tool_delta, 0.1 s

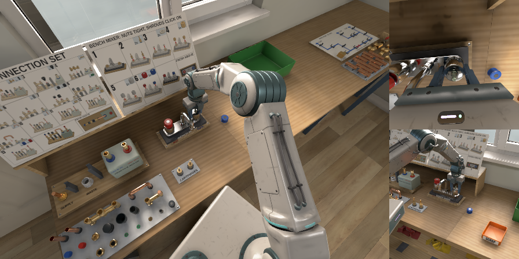R 4 713 542, -1 100 1, 84 0 54, 46. Base. Head 41 58. Camera 796, 0 85 53, 100 0 0

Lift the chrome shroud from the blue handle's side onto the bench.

R500500496500500502490 B500500500 E500500
